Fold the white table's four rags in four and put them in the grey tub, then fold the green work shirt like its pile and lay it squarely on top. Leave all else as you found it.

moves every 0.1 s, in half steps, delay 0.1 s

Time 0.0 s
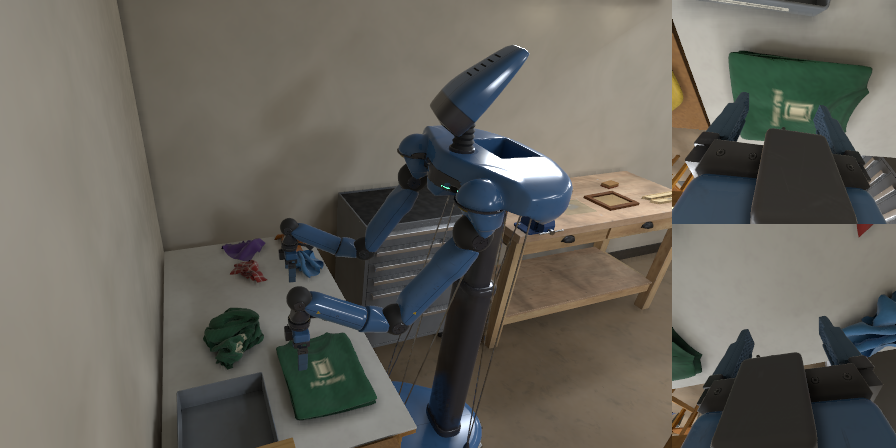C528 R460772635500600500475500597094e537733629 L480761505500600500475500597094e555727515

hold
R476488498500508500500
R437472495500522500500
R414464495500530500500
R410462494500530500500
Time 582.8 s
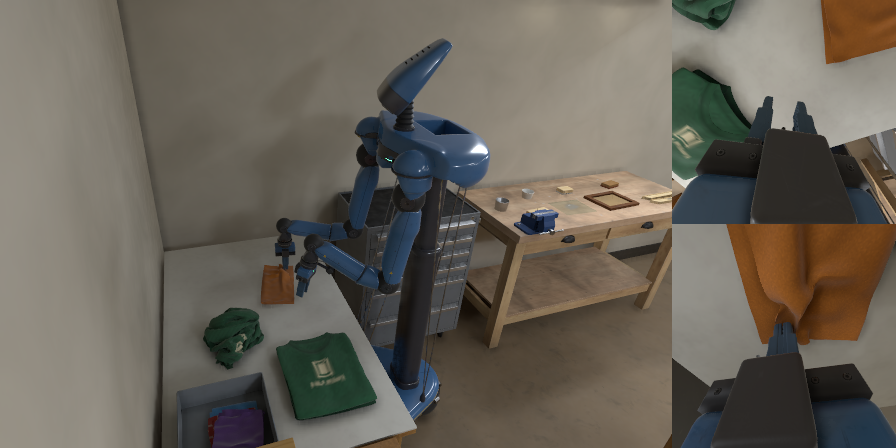C528 R449800690500600500402500482001e529744690 L474770600480598495533511594031e558744588

R503444497502510501500
R502452494500522500500
R500458490500528500500
R497460487500530500500
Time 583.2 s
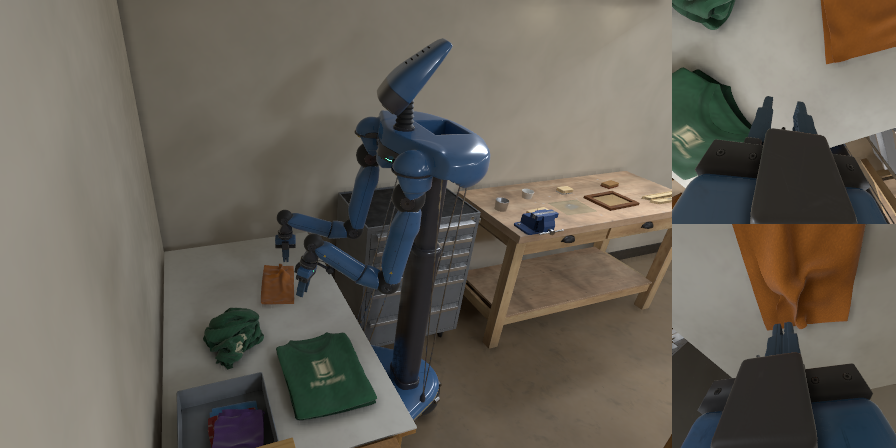C528 R449789689500600500400500494004e529744690 L475770600480598495533511594031e558744588

R497462485500530500500
R497462482500530500500
R496464479499530504500
R493468477498530509500
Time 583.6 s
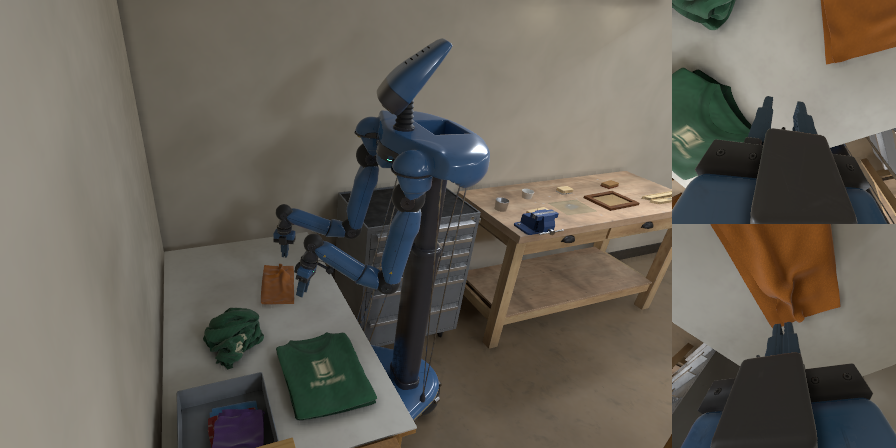C528 R449780685499600500401499517004e526744690 L474770600480598495533511594031e558744588

R491472472497530510500
R491474470497530507500
R492478465496530505500
R491482464496530502500
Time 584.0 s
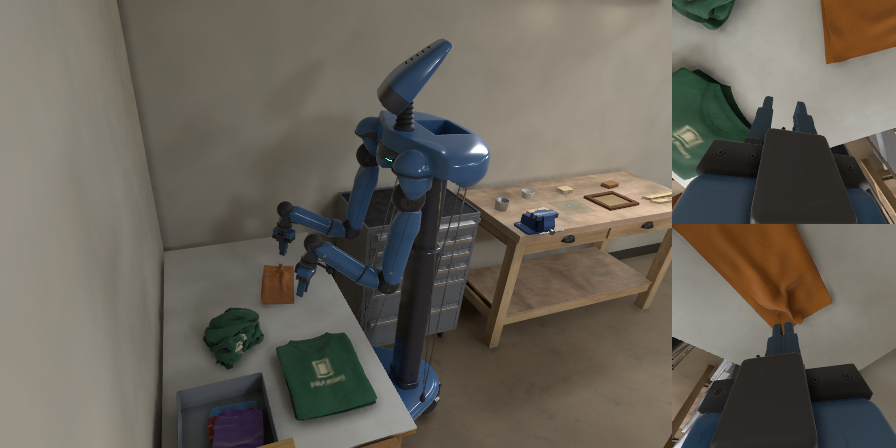C528 R447774679492600499408493540004e526744689 L475770600480598495533511594031e558744588

R490488461496530499500
R490492461496526499500
R495496475498516499500
R496498492500506500500
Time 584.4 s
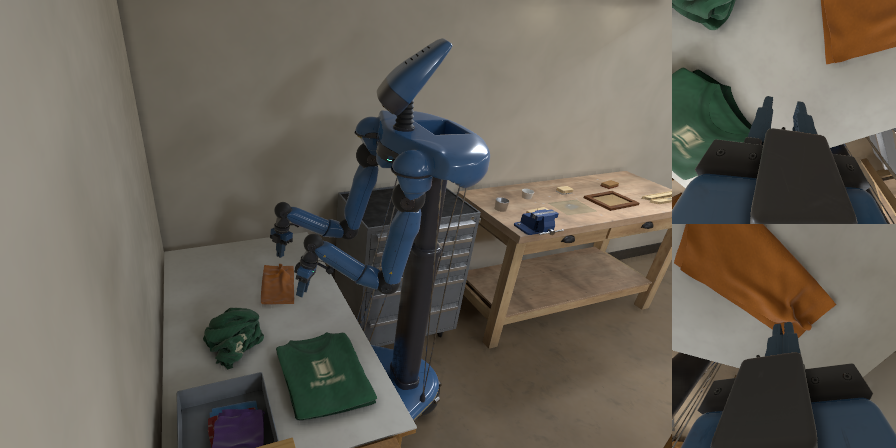C528 R445772671492600499419494558004e523743687 L474770600480598495533511594031e558744588

R500500500
hold
hold
hold
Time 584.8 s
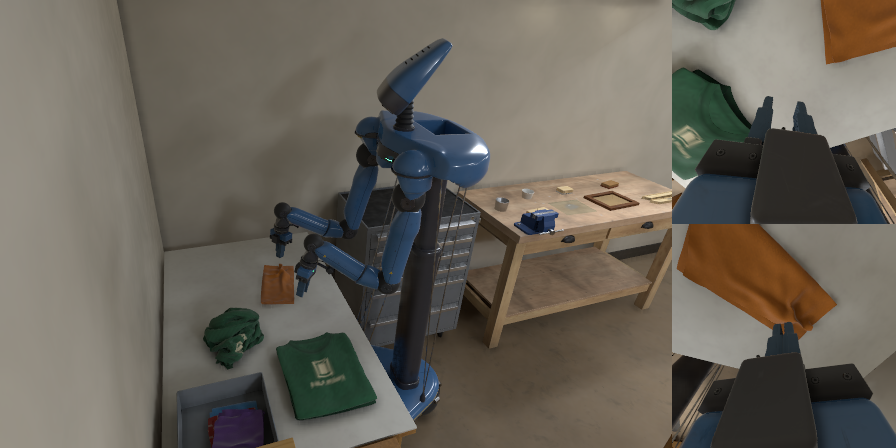C528 R445772670492600499419494559004e522743686 L474770600480598495533511594031e558744588

R499502514501486498540
R497506529501472496500
R496514533501466496500
R496520530503466497500
